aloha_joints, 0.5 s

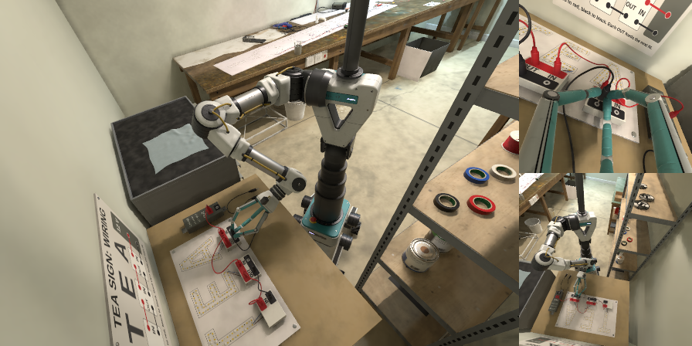R joints 102 23 -129 124 -150 106 53, 563 -202 62, 80 -44 -41, -50 -86 -7, 6, tips 0 -14 199, 5 6 197, -4 6 197. Torso joints 322. Base. Camera 860 178 835, -56 -42 -72, -50 86 -11
[1.774, 0.401, -2.244, 2.165, -2.623, 1.858, 0.927, 0.04, 0.000, -0.014, 0.199, 0.005, 0.006, 0.197, -0.004, 0.006, 0.197, 0.322, 0.000, 0.000, 0.000]

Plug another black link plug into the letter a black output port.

[1.749, 0.395, -2.253, 2.148, -2.642, 1.854, 0.938, 0.00, 0.000, 0.003, 0.193, -0.005, -0.008, 0.191, 0.008, -0.005, 0.190, 0.322, 0.000, 0.000, 0.000]
